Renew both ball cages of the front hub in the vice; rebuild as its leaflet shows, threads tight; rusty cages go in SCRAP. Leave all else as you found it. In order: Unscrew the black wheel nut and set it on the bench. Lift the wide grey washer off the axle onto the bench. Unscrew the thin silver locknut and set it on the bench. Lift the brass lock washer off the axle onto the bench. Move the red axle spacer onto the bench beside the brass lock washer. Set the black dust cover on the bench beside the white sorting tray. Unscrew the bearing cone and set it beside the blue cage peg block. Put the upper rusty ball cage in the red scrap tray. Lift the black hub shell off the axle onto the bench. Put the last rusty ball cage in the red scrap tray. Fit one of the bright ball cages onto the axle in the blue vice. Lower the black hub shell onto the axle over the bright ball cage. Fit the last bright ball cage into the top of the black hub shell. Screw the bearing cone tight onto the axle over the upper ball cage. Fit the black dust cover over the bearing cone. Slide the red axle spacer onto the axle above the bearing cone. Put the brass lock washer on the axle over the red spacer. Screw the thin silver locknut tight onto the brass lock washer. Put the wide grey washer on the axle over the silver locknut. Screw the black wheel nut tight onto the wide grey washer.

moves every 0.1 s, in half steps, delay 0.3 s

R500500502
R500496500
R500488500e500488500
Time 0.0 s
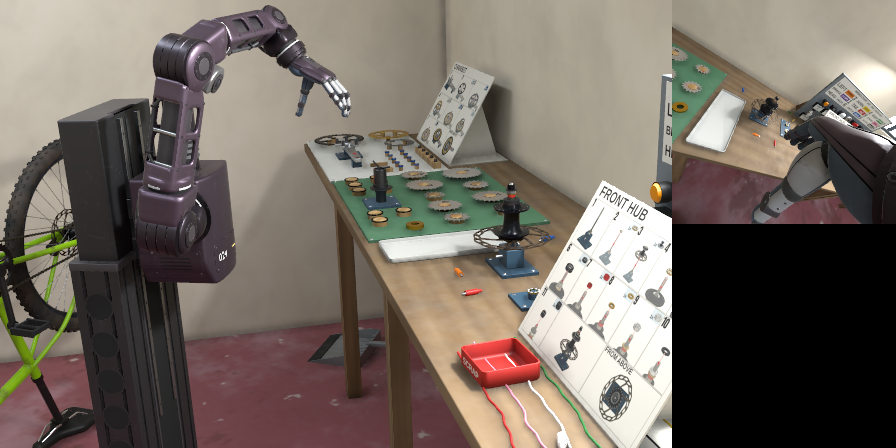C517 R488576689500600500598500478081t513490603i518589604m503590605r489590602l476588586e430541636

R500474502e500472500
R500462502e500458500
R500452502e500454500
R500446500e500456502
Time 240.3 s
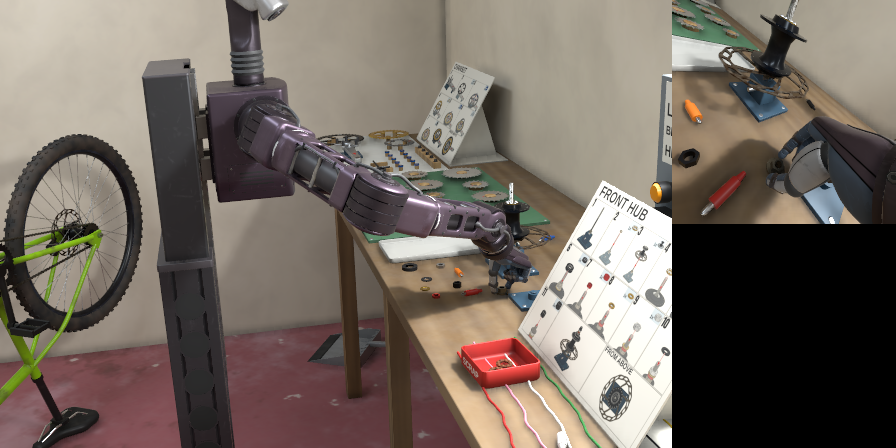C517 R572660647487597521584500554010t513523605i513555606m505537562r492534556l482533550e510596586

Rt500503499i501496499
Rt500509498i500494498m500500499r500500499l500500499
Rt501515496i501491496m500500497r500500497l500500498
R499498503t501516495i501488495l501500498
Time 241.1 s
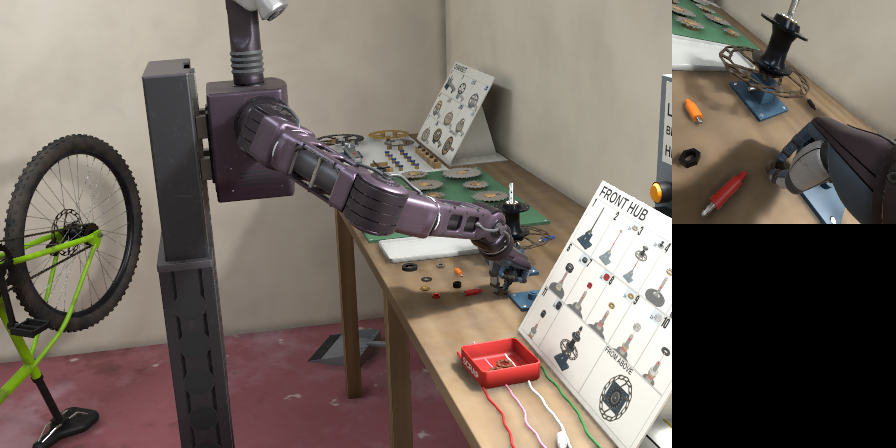C517 R572660648487597521584500554004t513527604i513550606m505537560r492534553l482533548e510596586

R499450503500490500500r500500498e500474494
R502426506499480498500r500501498l500501499
R503400514498466501500t501507498
R506382523500454500500
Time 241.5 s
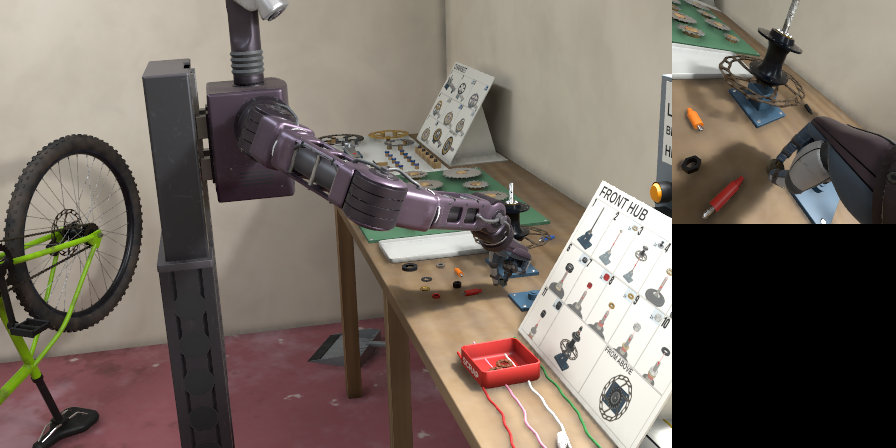C517 R572655648487597520583500555004t512526605i513550606m505537557r492534551l483533546e509594585

R511372538500444500500t501508498i501492498
R517376553500438500500t501509498i501491497r500501499l500501499
R523388577500436500500t501510497i502490496m500500498e584466583
R529408594501438502500t501512497i502489496r500501498l500501498e587452603
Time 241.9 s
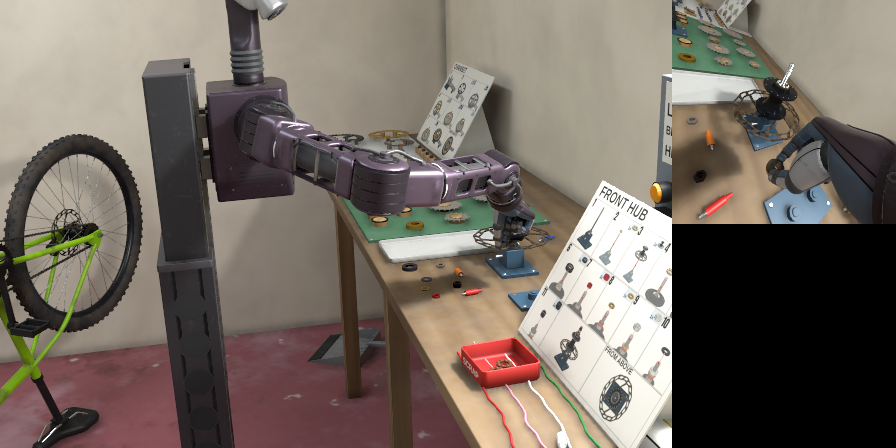C517 R573634650482597516567500575004t513526605i513550606m505537556r492534550l482534545e512588586

R530434602498446501500t502513496i502488496
R528458598498456501500m500501499
R522480581500470500500i502487495m500501499r499501499
R518494562500480500500
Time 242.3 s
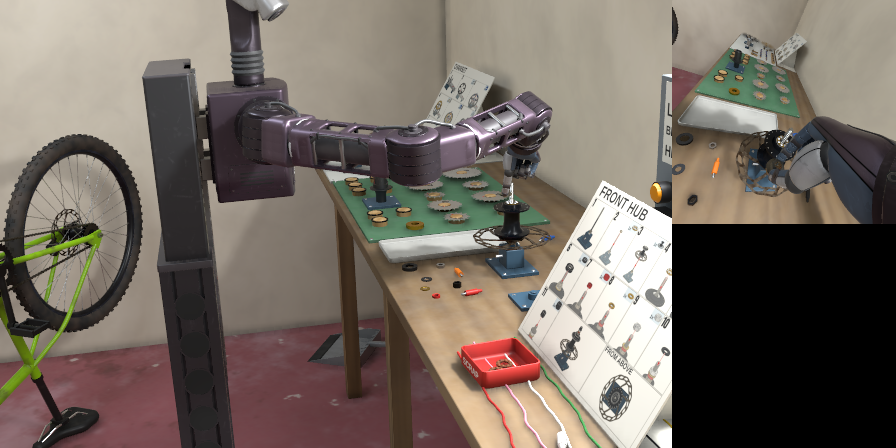C517 R578613666477597507528500596004t513527605i513550606m505537554r492535548l482535544e527580601

R511508538499488498500
R503514520499492498500
R499512509t500511497i502489496
Rt500507498i501492498
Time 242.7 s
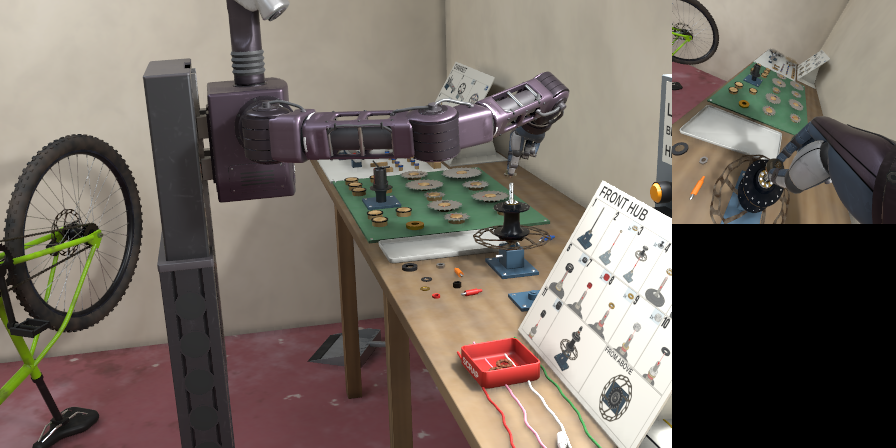C517 R583609681475597502508500600004t513527605i513550606m505538553r491536547l482535543e537576622

Rt500506498i501493498m500499501r500499501l500500501
R498500501m500499502r500499502
Rl500499501
R499502503m500500502l501499501
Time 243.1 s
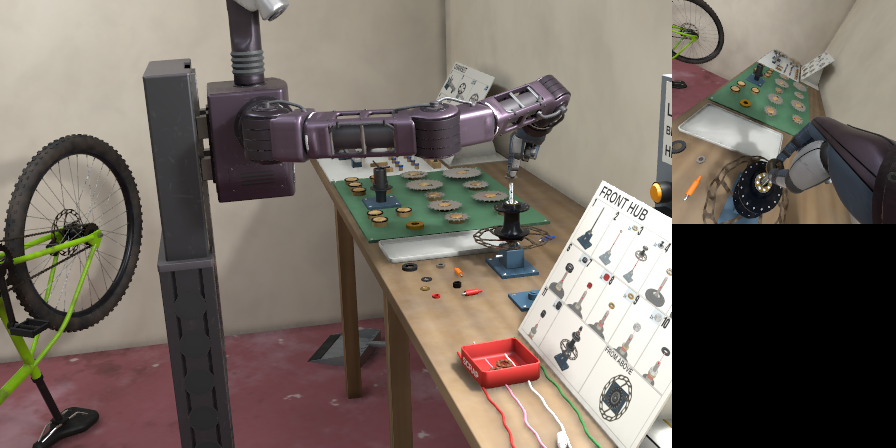C517 R583611683476597501505500600004t513527605i513550606m505538553r491536547l482535543e539576626

R499506503
R501512502
R501514502
R499518503
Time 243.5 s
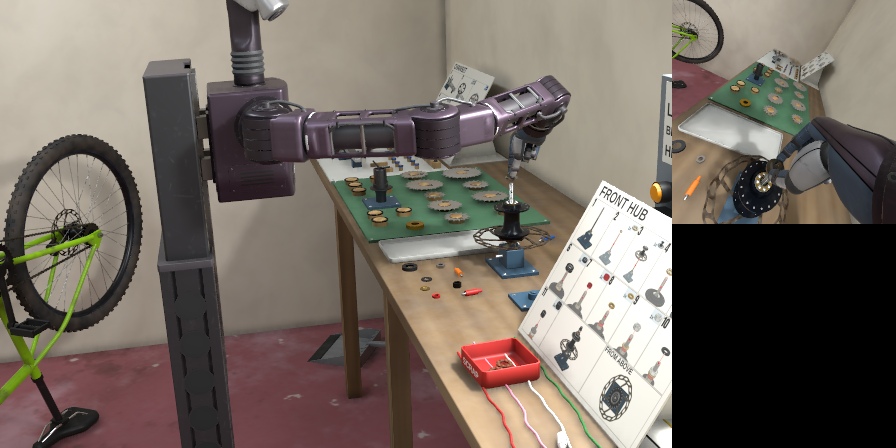C517 R583612683476597501505500600004t513526604i513550606m505537555r491535549l482534545e539576626

R496526501
R498534501t500508498i501492498
R498538501e501486496
R498534501m500500499
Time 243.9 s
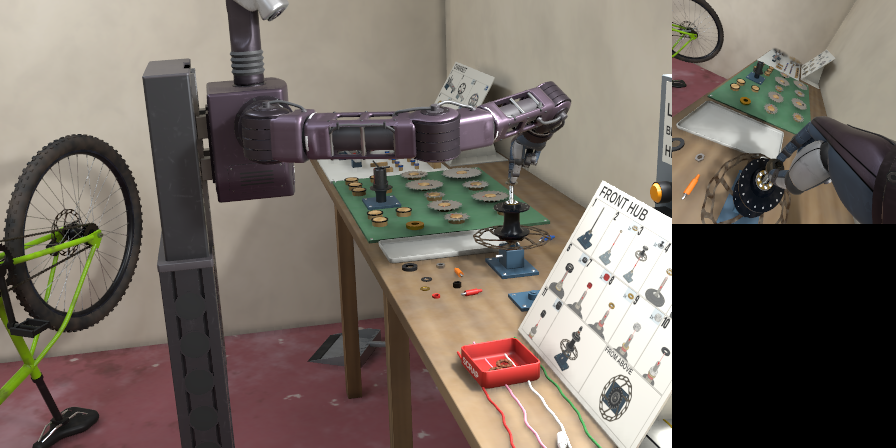C517 R584615683476597501505500600004t513526604i513550606m505537556r491535549l482534545e539578626

R498520501t501508498i501491497
R498514501500522500500t501508498r500500499l500501499
R499504498499560498500m500500499
R498504494499588498500t501511497i501491497r500501499
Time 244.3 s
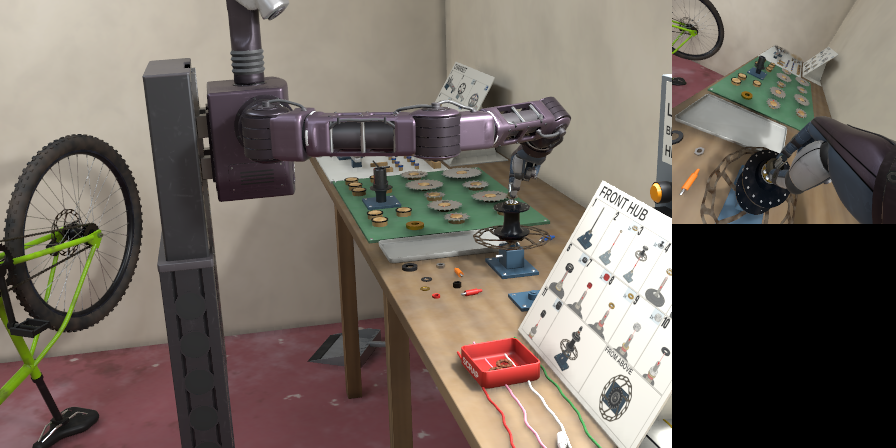C517 R584623683476597501505500600004t512527604i513550606m505537555r491535549l482534545e539577626

R497504492500594500500t501513496i502490496m500500498r500501499l500500499
R498504494500592500500t501514496i502487496r500501499
R497504497500586500500t501513496e480438473
R494504496500578500500i502487495m500501499r500500499
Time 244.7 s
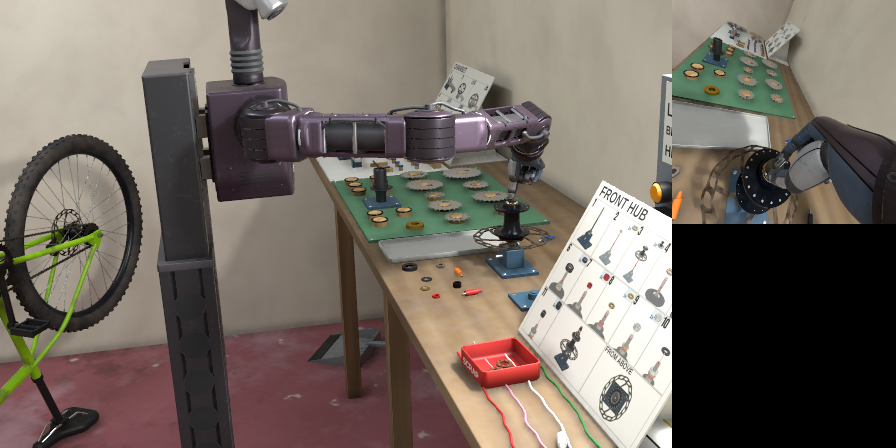C517 R584623683479597511547500588004t513527605i513550606m506537554r491536548l482535544e535576615

R492506496501578502500e494464500
R493506498500582500500
R493504498500588500500
R494504500500598500500e520492544
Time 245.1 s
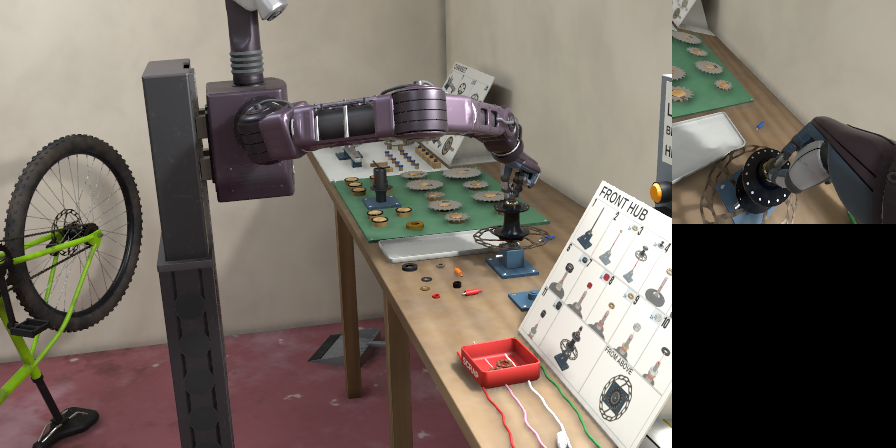C517 R584623682489597521588500548004t513527605i513550606m506538553r491536547l482535543e531565609

R492504501500612500500e529484575
R491504503498618501500e529458606
R491506505498622501500t500511497i502488496e520432641
R492504503498590501500t500505499i501494499e507436621
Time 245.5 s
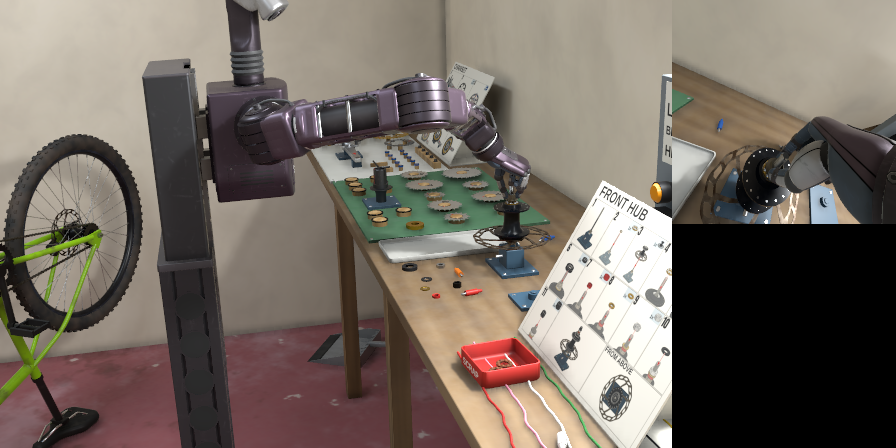C517 R583623682504597524599500485004t514527605i514550606m506538552r491536547l482535543e532562613

R494504502497542499500t501500500i500501500e497464565
Rt501497500i499503500
Rt500495500i499505500
Rt499487500i499515500m500499503r500499502l500499502
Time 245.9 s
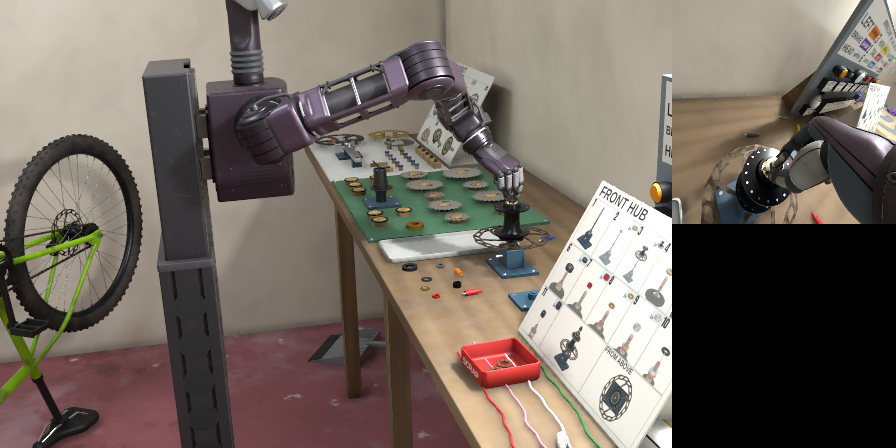C517 R583623682519597516566500425005t513527605i514550606m506538552r491536547l482535543e536551636

Rt499473499i499531499m500500504r500499503l500499503
Rt499476499i499531498m500498506r500497504
R499498503t499488499i499514499m500499506r500499505l501499504
Rt499499500i499500500m500499505
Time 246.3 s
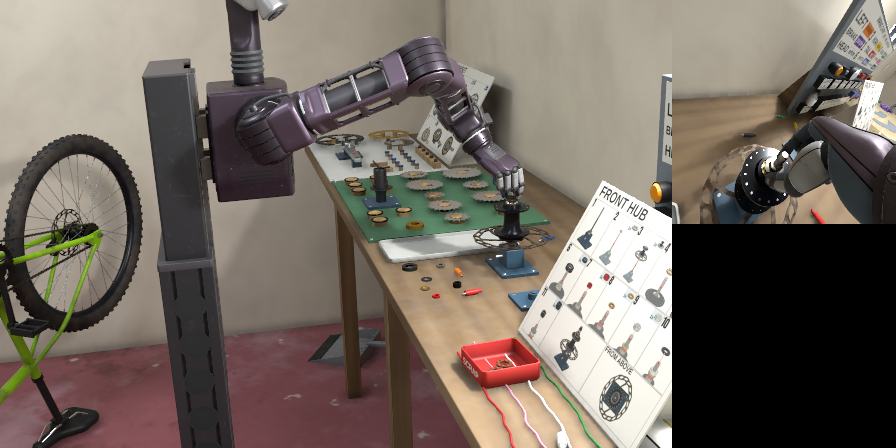C517 R583624682519597515565500424017t514519605i513558606m506538554r492535548l481534544e536550638

R497496503i500495501m500500504l501499503
Rr500500502
Rl500500501
Rl500500501
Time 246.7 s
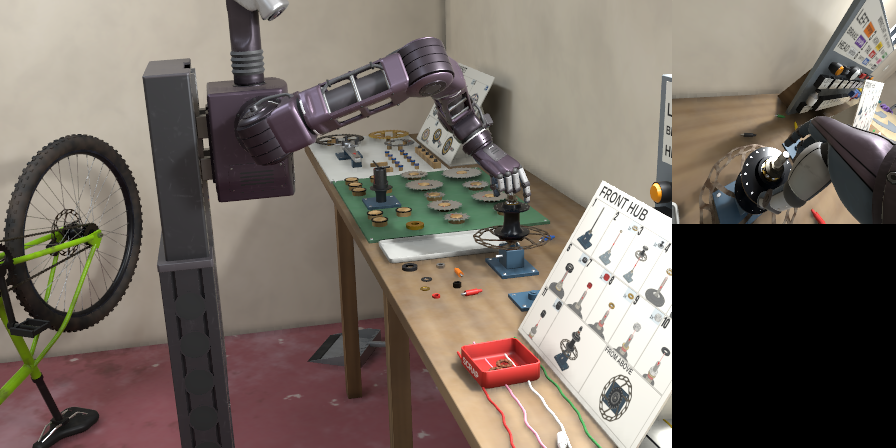C517 R583624682519597515565500424043t513502604i512578605m506536561r492534553l482533548e536550638

Rr500500501
hold
R503498501498486501500
R518494496492448501500
R529492492485410499500e490506429
R523492500483390500500e490528412
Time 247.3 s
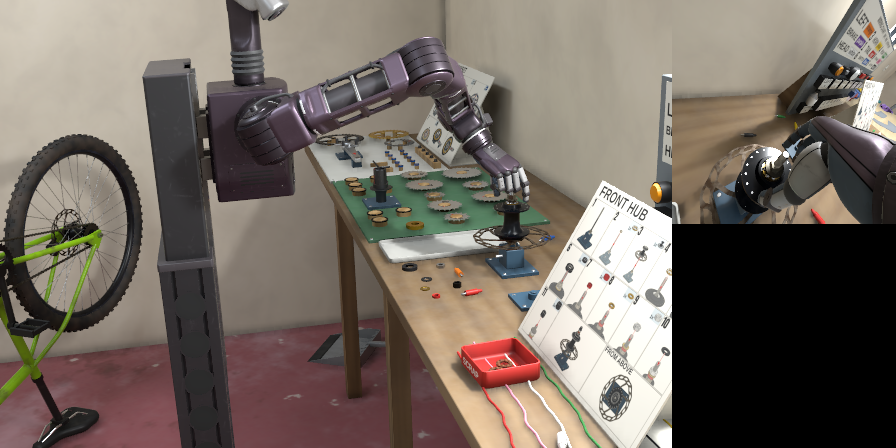C517 R583624682518597515565500424041t512503605i513576605m506536562r492534555l482532550e536550638

R511496513481386500500e490536419
R505498520480386498500e491532438
R504500524480402498500
R510500528473442503500
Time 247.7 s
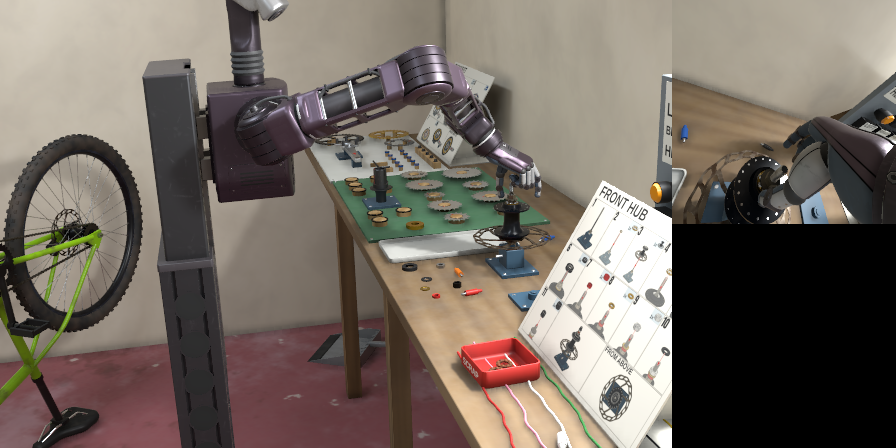C517 R587623681508599514597495477041t512503605i513576605m506536562r492534555l482532550e534552627

R514504529468480507500
R518508526472498516500
R521508518481504526500t501503500
R523510505495504534500t501506500
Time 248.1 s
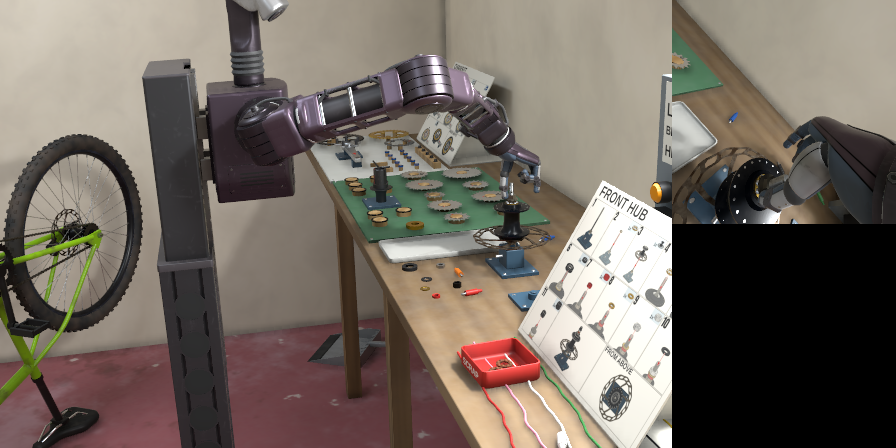C517 R589623685502600499595499532042t512502605i513576605m506536562r492534555l482532550e534555622

R523508494509502533500
R517506483524502526500t497507500
R508500476532502512500t496506500
R498496469533502497500t494505500
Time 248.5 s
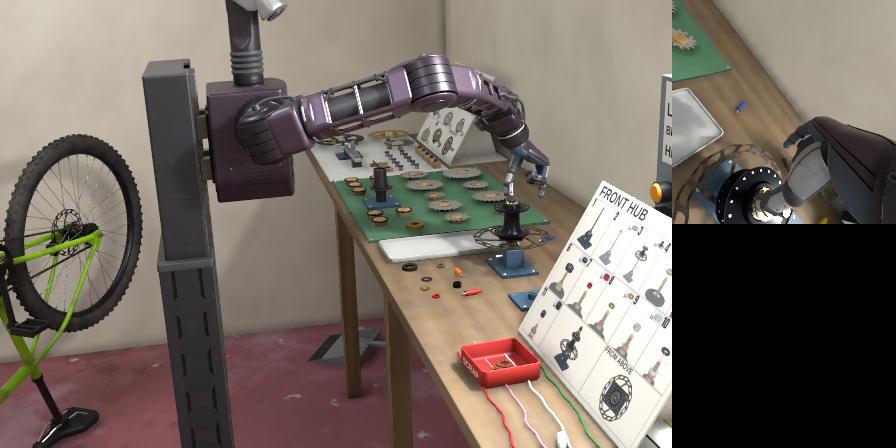C517 R592625688482598489593520530044t516500604i513576605m506536562r492534555l482532550e537557634

R487494470530502483500t491502500e479498423
R477490478520502472500t490496500
R468490492507502466500t491493500
R467492509491502469500t494490500e488478483
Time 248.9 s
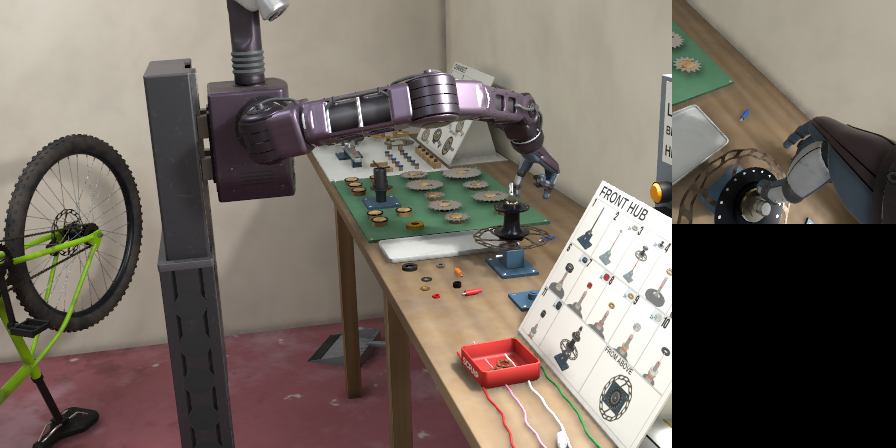C517 R594625685477597510592518534033t518511604i513576605m506536562r492534555l482532550e537563626

R476496521479502476500t498490500e502490512
R491500529470502487500t501492500e514490546
R501504527466502501500t503495500
R512506523470502517500t504499500
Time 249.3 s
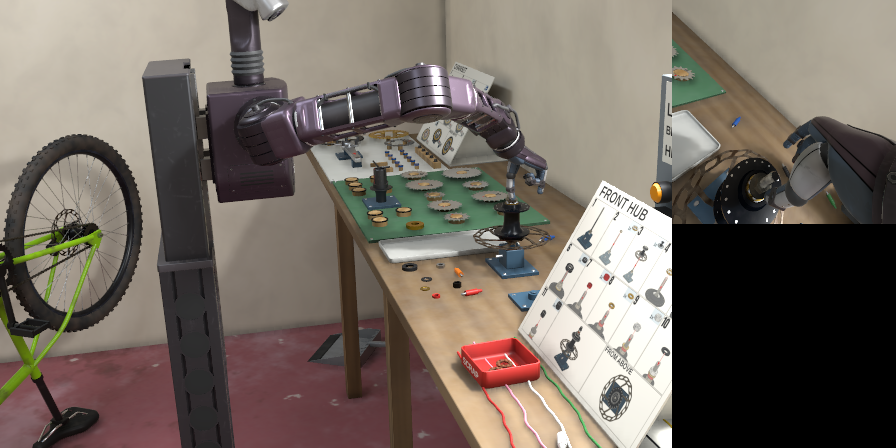C517 R590623683499599511594498533038t507505604i513576605m506536562r492534555l482532550e533558617

R518508515480502526500t505502500
R523510505495502534500t504505501
R523508494509502533500t503508501
R517506483524502526500t500509501
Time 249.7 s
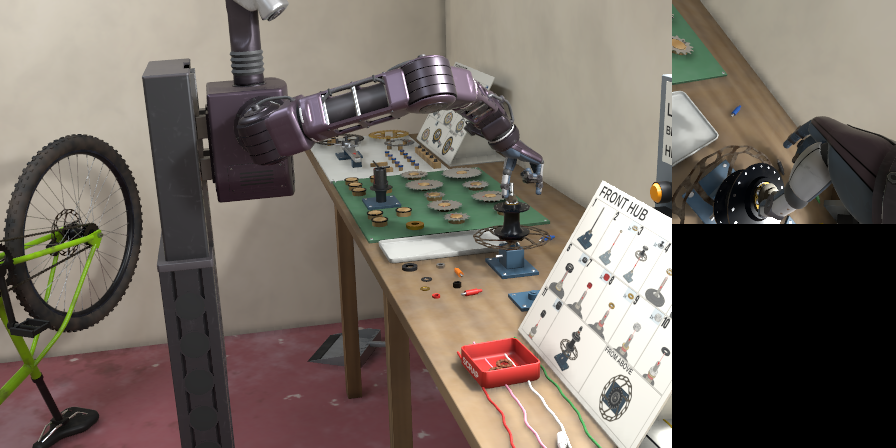C517 R590624687495599490595509531049t509495603i513576605m506536562r492534555l482532550e536556629

R510502475532502512500t497511501
R502496470535502496500t494510500
R489492470530502483500t489505500e477498421
R479490476520502472500t487500499
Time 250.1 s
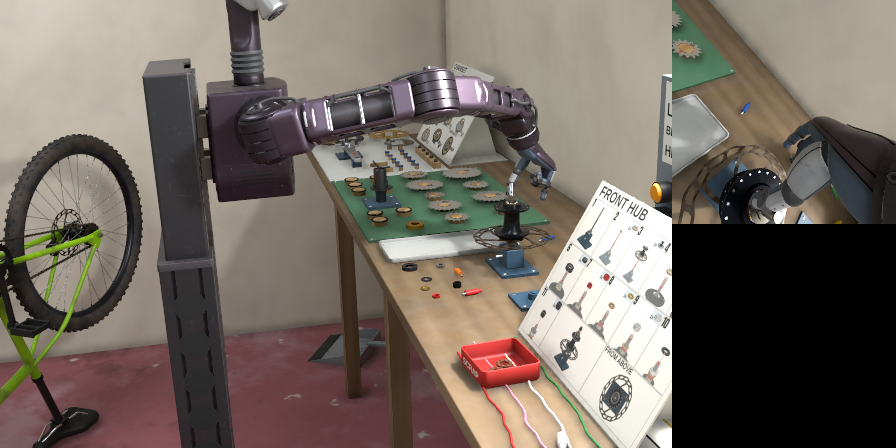C517 R593625687475597499592524532043t521500604i513576605m506536562r492534555l482532550e538562632

R469490490508500468500t490495499
R467492509491500469500t493491499
R476494523478500474500t497490500
R489498529470502487500t500492500
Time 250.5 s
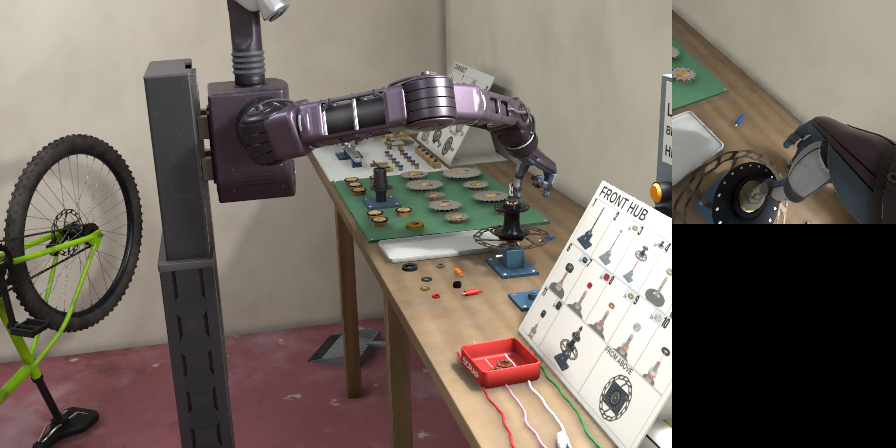C517 R593624683488598515594506533031t512513604i513576605m506536562r492534555l482532550e535562619

R501502527466502501500t503495500
R511508524472502516500t506498501
R519510517480502526500t508501501
R524510508495504534500t509505501
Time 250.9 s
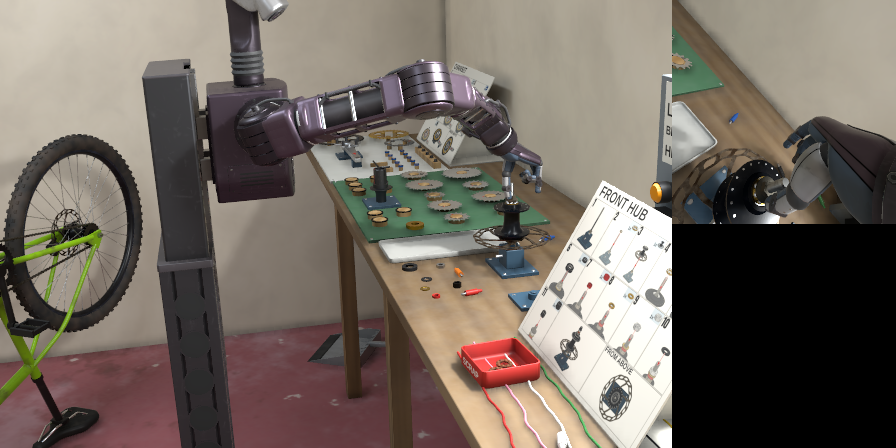C517 R589623685502600499595499532042t504501603i513576605m506536562r492534555l482532550e534557621

R525508498509502533500t507509501e512532517
R520508484524502526500t502510501e505530483
R512502474532502512500t499510501
R500496470535502496500t495508500
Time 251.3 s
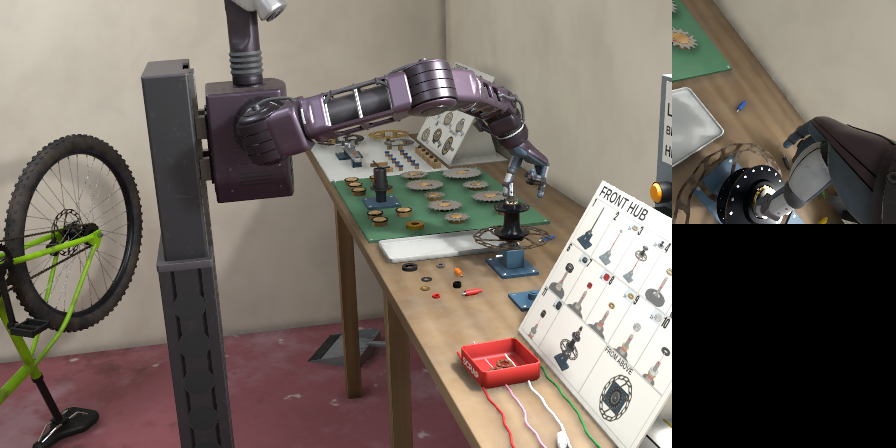C517 R592625688483598489593520530048t515496604i513576605m506536562r492534555l482532550e538558633

R488492472530502483500t491505500
R477490478520502472500t489499499
R469488492507500466500t493494500
R467490509491500469500t495490500
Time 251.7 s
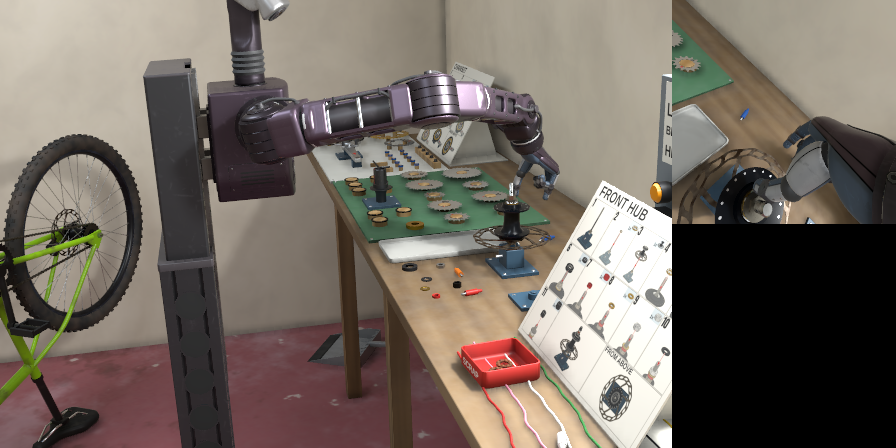C517 R594625685478597510593518533032t521511604i513576605m506536562r492534555l482532550e537563626

R475494519485500476500t499490500
R487496517488500485500t502489500e501482515
Rt506492500
Rt507496500
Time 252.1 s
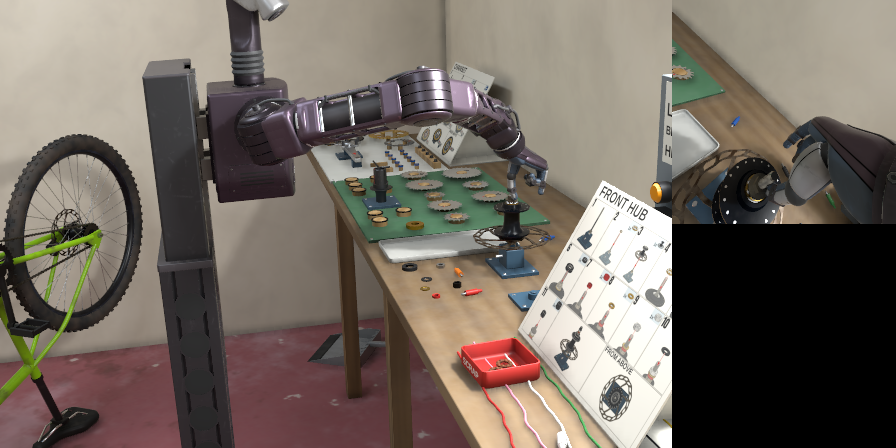C517 R590623683499599511594498533033t507510603i513576605m506536562r492534555l482532550e533559617

Rt507499500
Rt505501501
R499500509490502501500t503502501
R500504519475502502500t500503501
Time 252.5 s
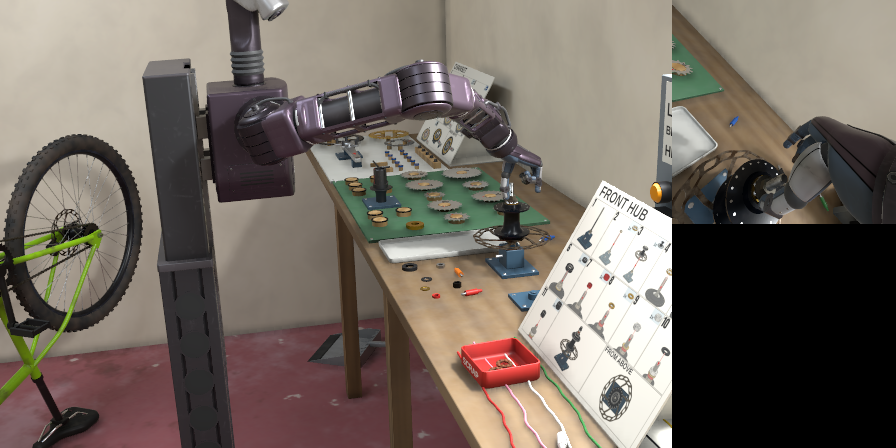C517 R589623684503600507594495533044t512500603i513576605m506536562r492534555l482532550e533557619

R508506523468504511500t498503501
R516508520472504523500
R520510510488502532500t498505500
R523510498502502535500t497506500
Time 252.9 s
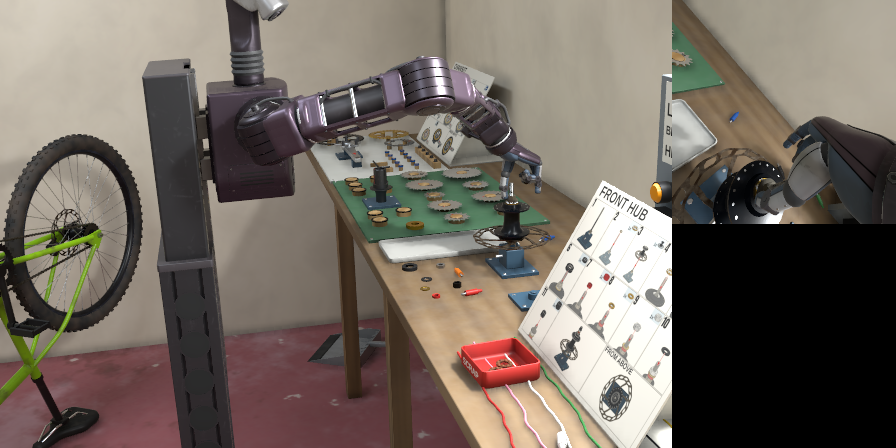C517 R589624686501600497595500533043t515500604i513576605m506536562r492534555l482532550e535556623

R519506487516502528500
R512502479528502518500t495505500
R503498471535502503500t493503500
R494494470535500490500e481506422
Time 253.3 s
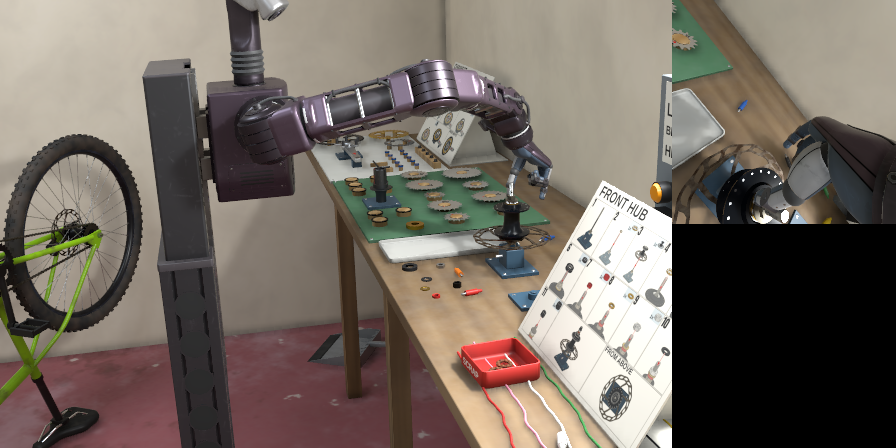C517 R593626688479597491593523530041t517502604i513576605m506536562r492534555l482532550e538559634

R483492476526500476500t491497499
R474490486514502467500t491494499
R467490503499502466500t493490499
R470492517485500469500t497491499
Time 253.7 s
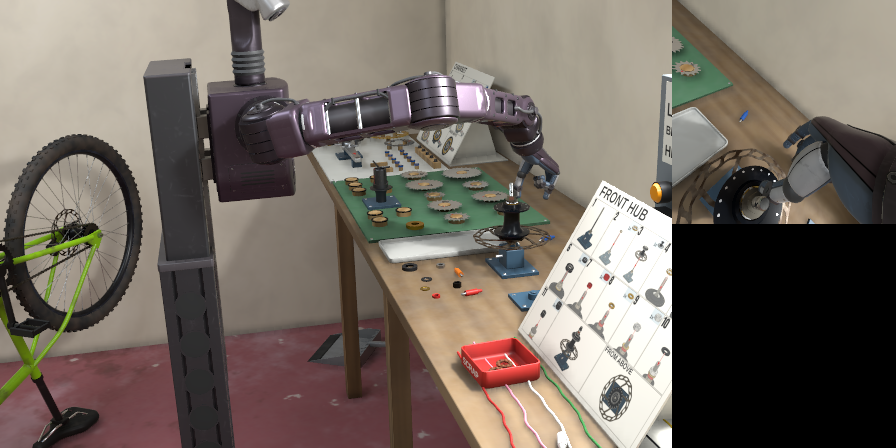C517 R594625684479597513593515534032t516512605i513576605m506536562r492534555l482532550e537563624

R483496525472500480500t502496500
R497502527466502495500t505499501
R509506525467502509500t505501501
R516508520474502522500t506503501
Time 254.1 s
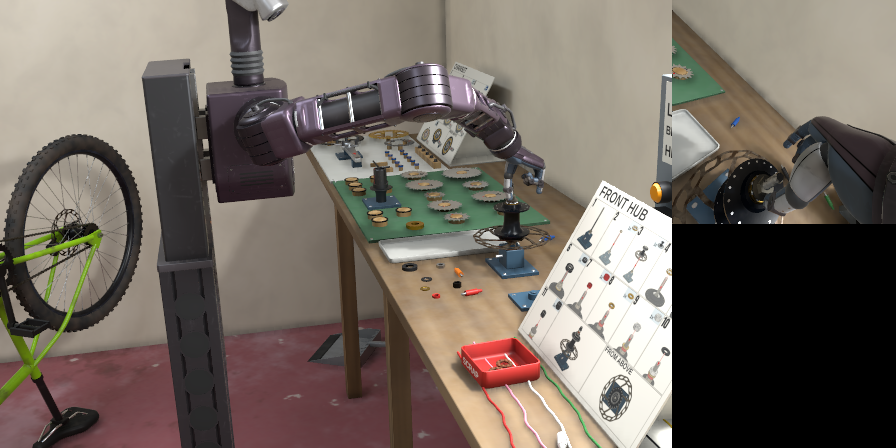C517 R589623684501600509594496533041t507502603i513576605m506536562r492534555l482532550e533558618

R521510512488502532500t506506501
R524510502502502535500t504509501
R521508488517502530500t501510501
R514504480528502520500t499510501e499528466
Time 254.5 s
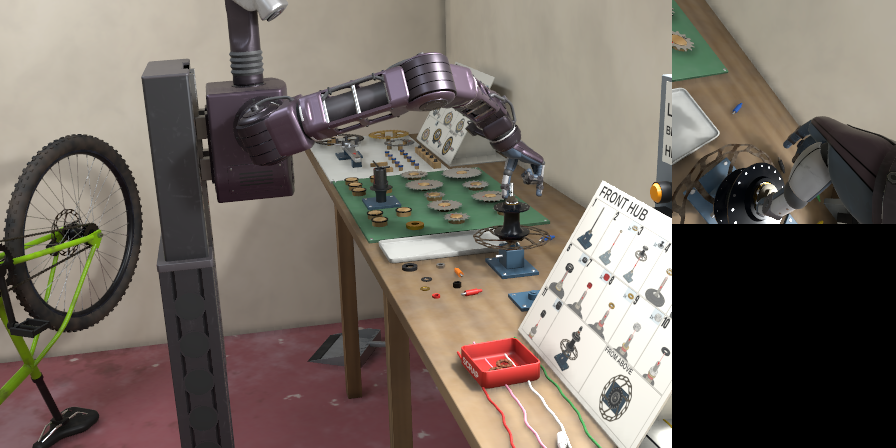C517 R591625688492599488594511531047t513496604i513576605m506536562r492534555l482532550e536555631

R503498473536502504500t497507501
R494492470535502490500t494504500
R483490476526502476500t492500500
R474490486514502467500t490495499
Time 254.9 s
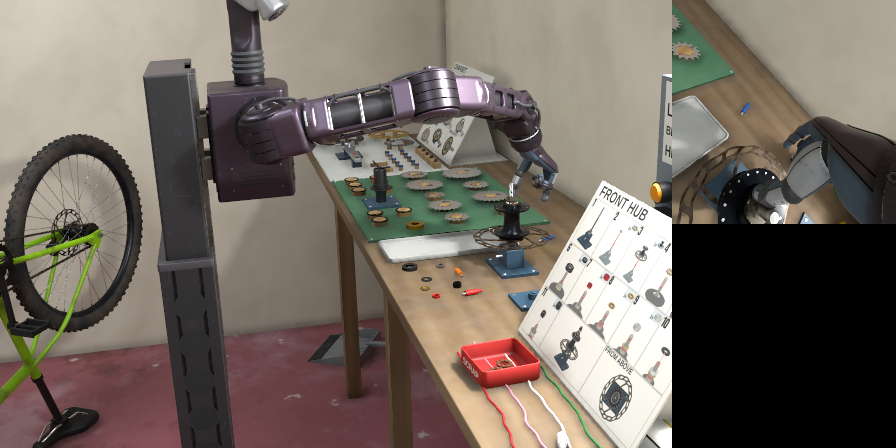C517 R594626686474597501592524532038t521506605i513576605m506536562r492534555l482532550e538562632

R469490502499500466500t490491499
R469494513486500471500t492486499
R479496524474500481500t497485500
R492500531466502493500t502487500e516488556
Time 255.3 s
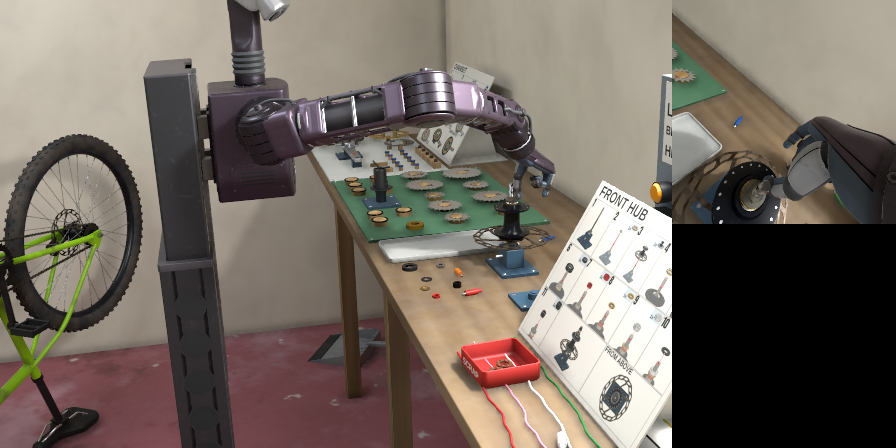C517 R592624683491598516594503533027t513517604i513576605m506536562r492534555l482532550e534560618

R506506528467502509500t505492500e520498567
R514510523475502524500t508497500
R521510512488502532500t509501501
R524510502502502535500t508505501
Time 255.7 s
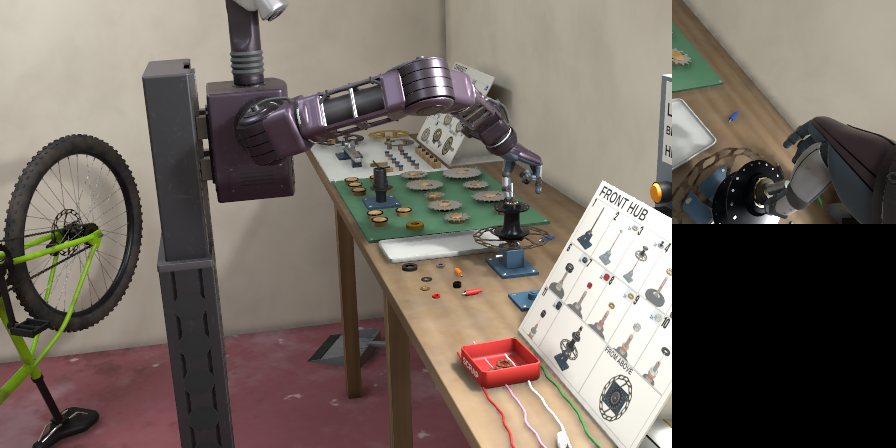C517 R590624686502600496595500532045t504499603i513576605m506536562r492534555l482532550e535556623

R522510490517502530500t505507501
R514506480528502520500t501509501
R505498473535502503500t498508501
R493494468535502490500t494507500
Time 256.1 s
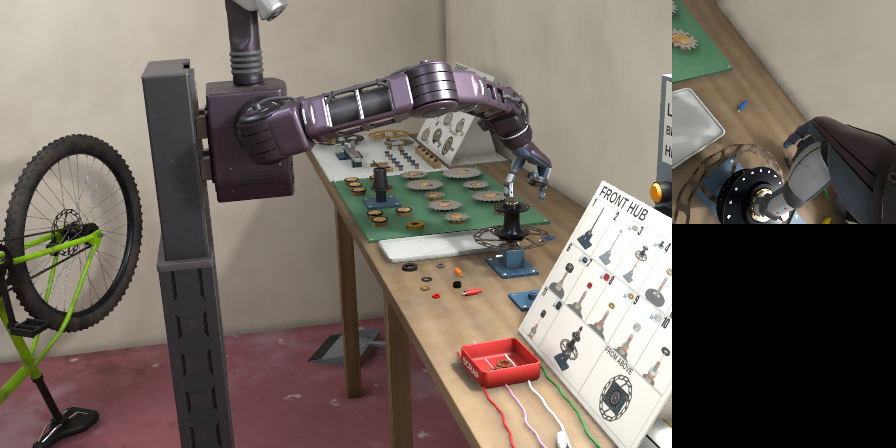C517 R593626688479597491593522531048t516496604i513576605m506536562r492534555l482532550e538559634

R481490471526502476500t491503500
R470488475514500467500t490496499e472478432
R458488494499500466500t491491500e478468461
R452490513486500471500t494488499e489468493
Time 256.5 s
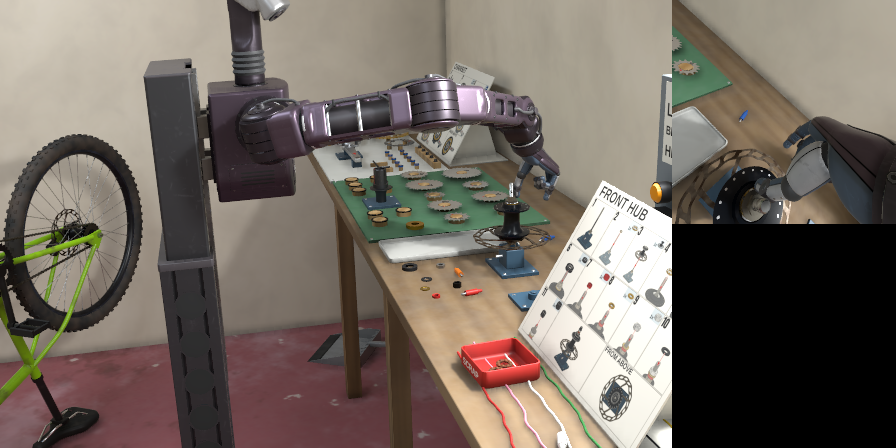C517 R594625684479597512593516533032t520512604i513576605m506536562r492534555l482532550e537564624

R464494517492500484500t497492500e495484498
R476500504510500503500t501502500i500497500e491498482
R484504491519500512500t502511501i500487500
R488502489517500511500
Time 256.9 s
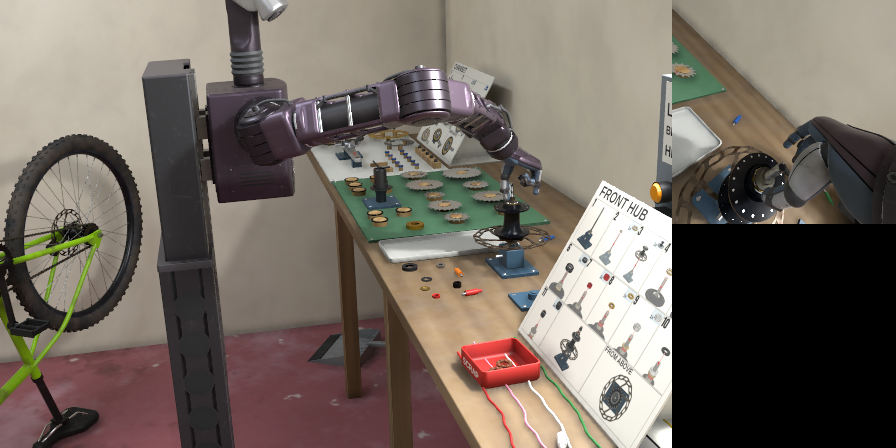C517 R587623683501600510594496533038t510505604i513576605m506536562r492534555l482532550e533559615

R490500497509500507500t502505500i500495500m500500499r500500499
Rt501498500i500499500m499500500r500500501
Rt501501500i500498500r500500501
R499498503t500503500r500500501
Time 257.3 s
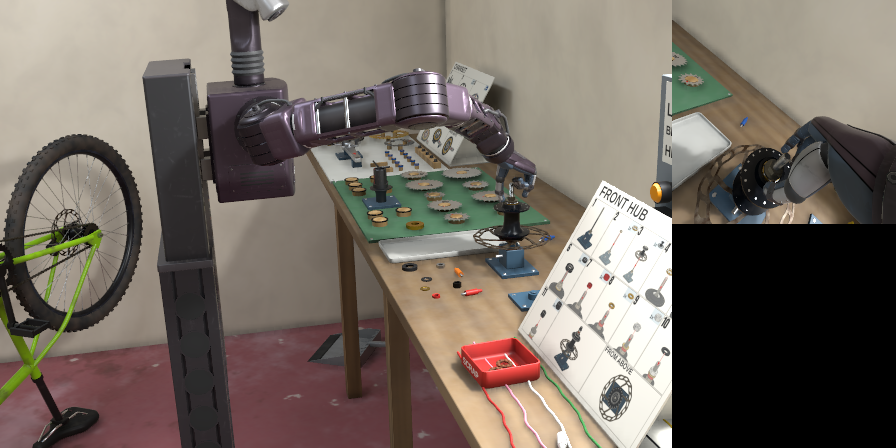C517 R584624682495598520595498532025t512513604i513565605m506536562r492534555l482532550e531560611

Rt500503500i500497500r500500499
Rt500501500i500499500r500500499
Rt500502500i500497500m501500500
R498500501t500501500i499500500
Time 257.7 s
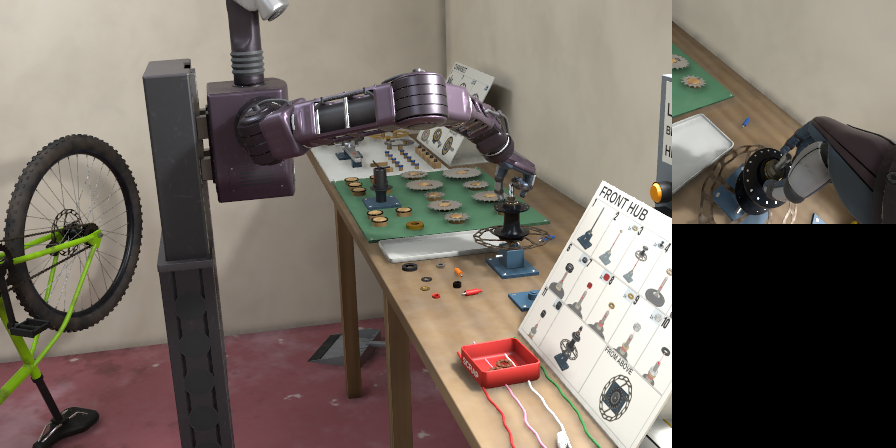C517 R584624682494598521595499532023t513514604i513563605m505536562r492534556l482532550e531560611

hold
Ri500501500
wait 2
R496502501501472502500t500504500i500495500
R496502501501444502500
R498500501503430501500t500504500i500495500e502562480
R501498502503426501500
